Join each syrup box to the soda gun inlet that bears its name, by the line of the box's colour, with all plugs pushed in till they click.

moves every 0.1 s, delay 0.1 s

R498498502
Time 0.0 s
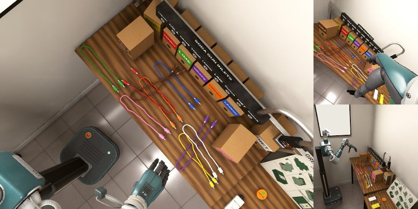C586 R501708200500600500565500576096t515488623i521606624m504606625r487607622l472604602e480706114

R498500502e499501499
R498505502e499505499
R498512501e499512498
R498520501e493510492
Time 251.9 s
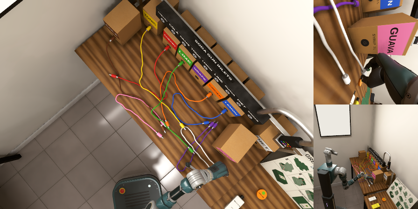C586 R600822178559569458563492577005t515534623i516561624m507546562r490543555l478542550e509826123

R503488485505480497500t503526488i505473487e546499433
R504489486505480497500t504529487i506470485e547491433
R506490489506481498500e539486441
R508491492506481499500
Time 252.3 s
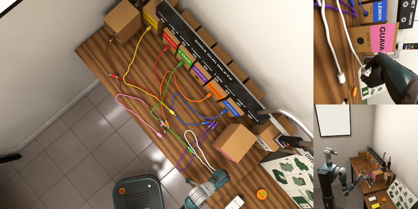C586 R601817173571568481540484590004t515534623i516561624m507546563r490543555l478542550e525826097

R510492496507481499500
R512493499507481499500t503526489i505474488
R513495500507481499500t502523491i504477490
R514495500507481499500t503526489i505474487
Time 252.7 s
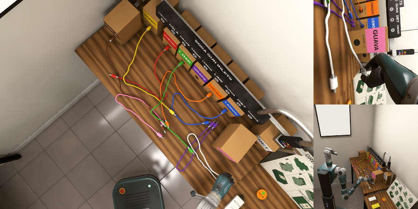C586 R605814172574567506514476596004t515534623i516560624m507546563r490543555l478542550e537819078

R514495499507481500500t502523491i504476489
R514495500507481501500t503526489i503473487
R514495500506481501500t503522491i503476489
R514495501506482501500t504526489i502473487
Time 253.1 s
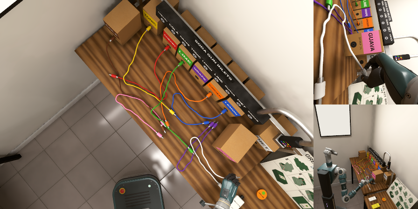C586 R611812174569566531489467594004t514534623i518561624m507546563r490543555l478542550e551804062

R511495501505486501500t505524490i503474488e543436482
R506497502504492501500t504516494i502482493m500500499e531452493
R502499502502494501500t503510497i500488496e521467499
R501500503501494501500e517475501
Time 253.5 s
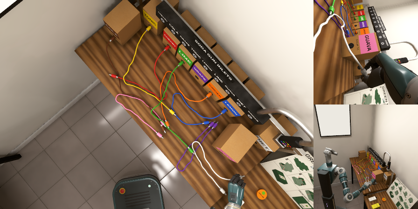C586 R616810175560564548471461588004t515534623i516561624m507546563r490543555l478542550e567780054

R504499502502495501500e513482503
R505499502t501514496i502485495m500500501e506496504
R504498502501496500500e496514505
R505497507502493501500e488537512
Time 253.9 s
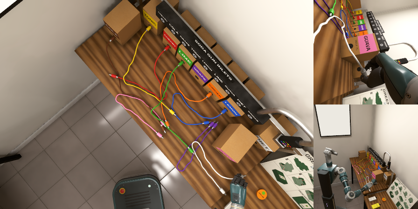C586 R618810175556563553466459585005t516533623i516561624m507546562r490543555l478542550e572773054

R513496517504487502500e490552531
R523498527505484503500e501550550
R530499539506483502500e516533563
R530502545505486502500
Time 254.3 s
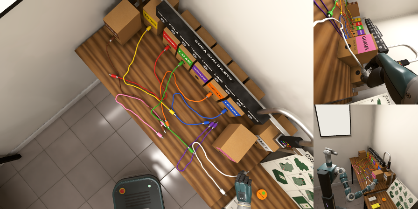C586 R625809183544562565453454575005t516533624i516561625m507546563r490543555l478542550e571792071

R524507548503490501500
R516510544501494501500
R508510534500497500500t501518494i503481493
R503508522t501522492i504478491
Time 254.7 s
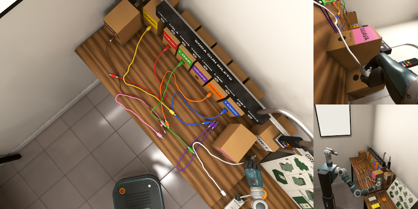C586 R634813202533560573445450567005t516533624i516561625m507546563r490543555l478542550e578794093

R501504510t502523491i505476490
R500501502t501515495i503484494m500500499
Rt501513496i502485495
hold
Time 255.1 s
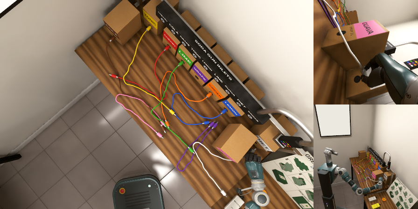C586 R635815206533560573445450567005t515533624i516561625m507546562r490543555l478542550e579794096

R499499500m500500501
hold
hold
hold
R501509505499497501500e505496514
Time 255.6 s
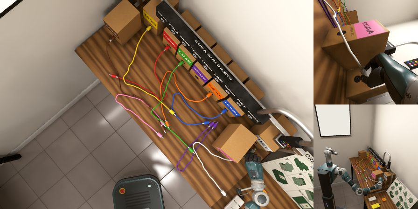C586 R635815206533560573445450567005t515533624i516560625m507545563r490543555l478542550e579794096

R504518512498495503500
R506522517498494503500
R506518517498495502500
R505511514498497501500
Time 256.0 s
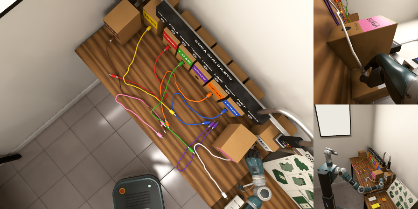C586 R637822211526563573442449564005t515533624i516560625m507545563r490543555l478542550e581793105

R505503509
R505499504
R505498501
R503498502t501516495i503484494
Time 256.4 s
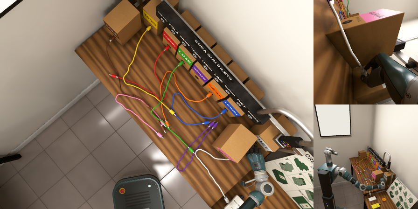C586 R639824214525564573442450564005t515533624i516560625m507545563r490543555l478542550e582790114

R502498503t502520493i504480492
R502499504t501523491i504477490
R501499504t502526489i504474488
R500499502t502530487i502472485
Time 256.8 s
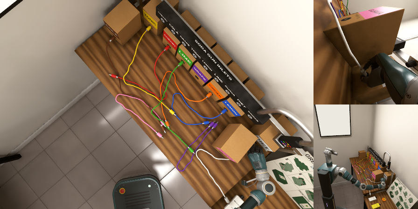C586 R641824215525564573442450564004t516533624i522559625m507546563r490543555l478542550e582789117

Rt503532485i500469483
R500498501
R501498500
hold
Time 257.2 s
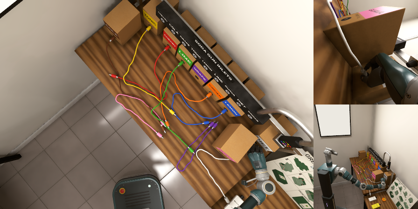C586 R641824215524564573442450564004t516534624i517559625m507546563r490543555l478542550e582789118

hold
R499498500t502525490i504476489
R498498499t501509497i501491497
R497498498t500499500i501500500
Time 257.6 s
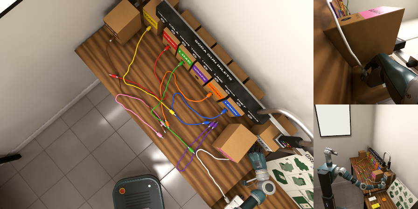C586 R640824215524564573441450564004t516533624i516560625m507546563r490543555l478542550e582789117

R496498497t500499500i501501500
R490499492t500499500i500502500
R485500488t500499500i500502500
R487499489t500498500i500503500
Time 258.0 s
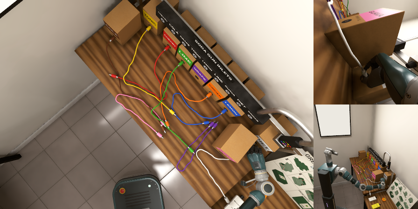C586 R639824214525564573442450564008t516531624i516562625m507546563r490543555l478542550e582790114

Ri500502500
R498499499t500497500m500499504r500499502l500499501
Ri499501500m499499506r500498506l501498505
Rt499499500m499500506r500498505l501498504
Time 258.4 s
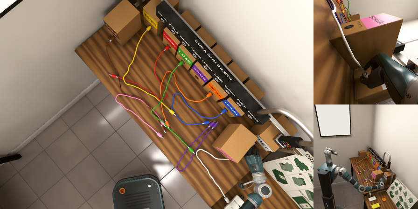C586 R636824212525564573442450564011t516528624i516565625m507545565r490542556l478541551e581792109

Ri499501500m500500504r500500505l501499506
Rt499500500m500500502r500499505
Rm500500502r500499505l500499504
Rm500500502l500500502
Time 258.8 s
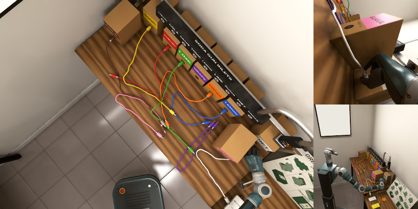C586 R636824212525564573442450564013t515528624i515566625m506544570r490541564l479540558e581792109

Rm500500502
Rm500500502
hold
Rm500500502
R498498499
Rm500499501
hold
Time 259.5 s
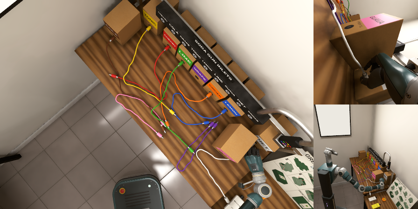C586 R636824212525564573442450564012t515528624i515566625m507544574r490540566l478539559e581792109

hold
R499498498t500504500i500497500
hold
Rt500504500i500497500
Rt500504500i500496500
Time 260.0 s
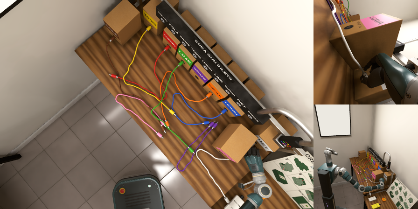C586 R636824212525564573442450564007t515531624i515563625m507543574r490540566l478539559e581792109

hold
Rt500503500i500496500
R502498501t500504500i501496500
R506498503t500499500i500499500
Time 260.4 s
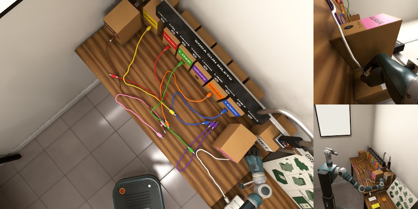C586 R636824212525564573442450564002t515534624i516559625m507543574r490540566l478539559e581792109

R509498505t500506498i501495498m500500499r500500499
R510498506t498506498m500500498r500500498l501500499
R509498506t495506498
R508497506t492505499i501492498m500500498l500500498
